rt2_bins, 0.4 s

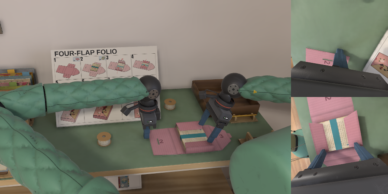R 664 115 34, -11 33 -94, 94 34 1, 90. L 615 337 12, 0 0 -100, 94 34 0, 0. Camera -221 202 733, 83 14 -54, 19 -98 3

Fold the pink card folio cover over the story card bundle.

0 128 128 128 128 128 128 46 128 129 131 129 129 128 255
